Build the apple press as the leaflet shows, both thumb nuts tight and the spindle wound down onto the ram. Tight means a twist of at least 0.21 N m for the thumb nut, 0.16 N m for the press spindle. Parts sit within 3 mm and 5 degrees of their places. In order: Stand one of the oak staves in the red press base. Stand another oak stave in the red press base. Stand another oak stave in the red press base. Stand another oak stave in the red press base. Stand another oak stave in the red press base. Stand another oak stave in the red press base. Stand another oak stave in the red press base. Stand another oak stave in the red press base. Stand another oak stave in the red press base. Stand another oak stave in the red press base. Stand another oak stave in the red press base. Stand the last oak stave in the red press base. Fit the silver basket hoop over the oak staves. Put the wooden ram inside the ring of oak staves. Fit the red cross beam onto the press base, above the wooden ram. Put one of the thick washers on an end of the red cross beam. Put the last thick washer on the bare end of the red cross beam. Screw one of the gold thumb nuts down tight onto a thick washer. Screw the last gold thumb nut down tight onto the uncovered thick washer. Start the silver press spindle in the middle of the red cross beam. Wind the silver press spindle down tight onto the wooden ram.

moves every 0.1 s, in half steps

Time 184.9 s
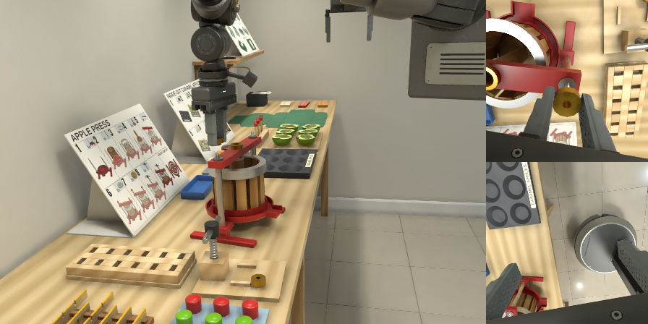C517 R579519617500600500599500488110e639440632 L483565506500600500451500413028e485473450

L500530500
L500522500500500500500
L500518500
L500510500
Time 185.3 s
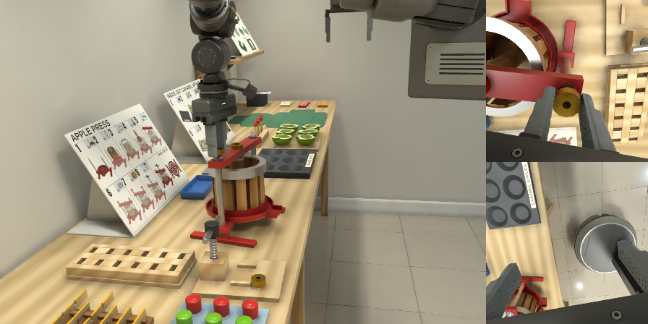C517 R579519617500600500599500488110e639440632 L482572506500600500451500413027e484476451

hold
hold
L500504500500544500500e502492505
L500504500500590500500
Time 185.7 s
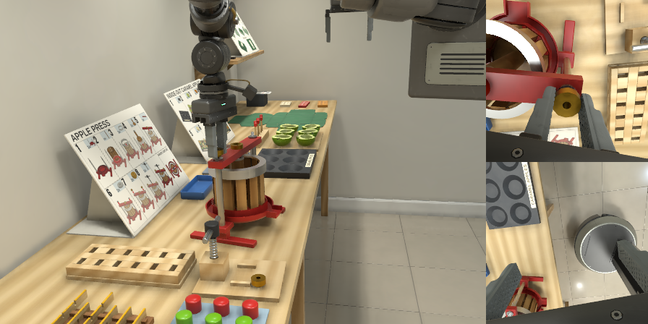C517 R579519617500600500599500488110e639440632 L482572506500600500442500419027e484476451

L500504500500614500500e505480509
L500504500500614500500
L502504501500614500500
L502504501500616500500e506480511
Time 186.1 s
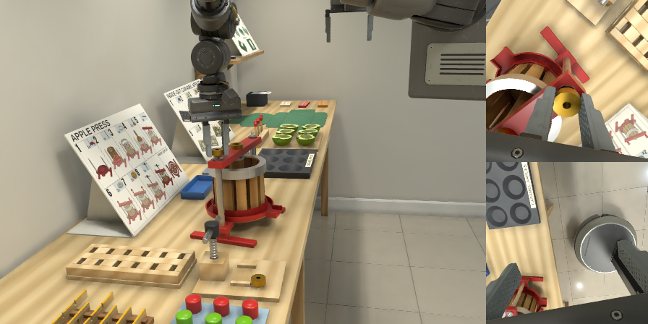C517 R579519617500600500599500488110e639440632 L482572505500600500401500485027e485472452

L502504501500616500500
L502504501500616500500e501498507
L502504501500616500500
L502504501500616500500e499504502
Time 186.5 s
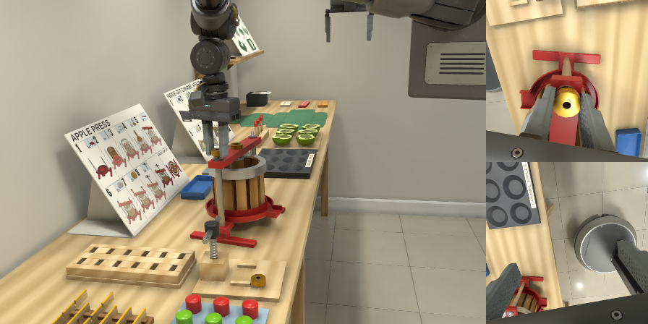C517 R579518617500600500599500488110e639440632 L482572505500600500421500562027e486470453

L502504501500616500500e499504502
L502504501500616500500
L502504501500616500500e499506502
L502504501500616500500
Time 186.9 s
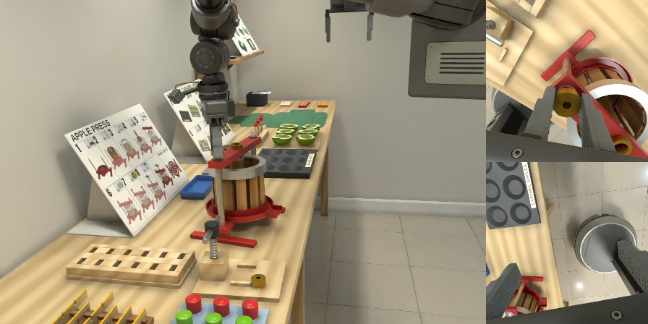C517 R579519617500600500599500488110e639440632 L482572506500600500492500600027e486470453

L502504501500616500500
L502504501500616500500e499504502
L502504501500616500500
L503504499500616500500e497510497
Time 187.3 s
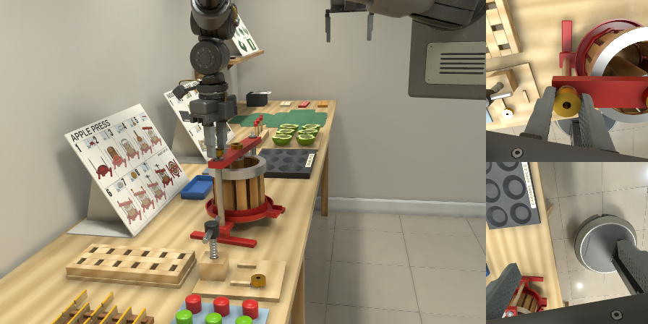C517 R579519617500600500599500488110e639440632 L482572506500600500559500581027e486469454

L503504499500614500500
L503504499500616500500
L503504499500616500500e499506502
L503504499500614500500
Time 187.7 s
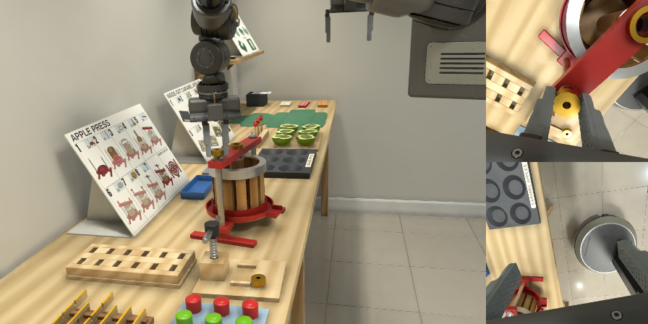C517 R579519617500600500599500488110e639440632 L482572506500600500600500503027e486469454

L503504499500616500500e498508499
L501504498500616500500
L501504498500616500500
L501504498500614500500e499504497
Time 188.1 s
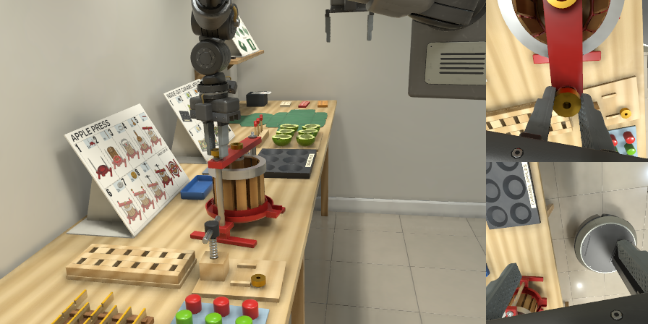C517 R579518617500600500599500488110e639440632 L482572506500600500571500429027e486469454

L500504500500616500500
L500504500500608500500
L500504500500572500500
hold
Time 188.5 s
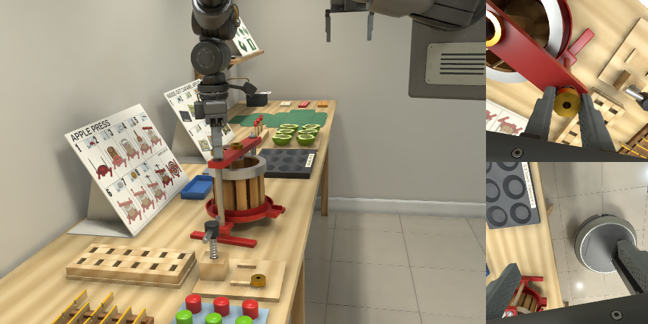C517 R579518617500600500599500488110e639440632 L482572506500600500509500400027e487468455

hold
hold
L500504500500502500511
hold
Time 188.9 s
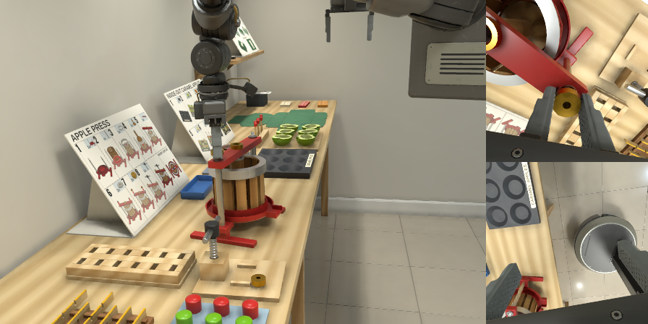C517 R579518617500600500599500488110e639440632 L482572506500600500506500400032e487468455

L500504500500500500500
hold
L500498500500492500500
L501498498500456500500
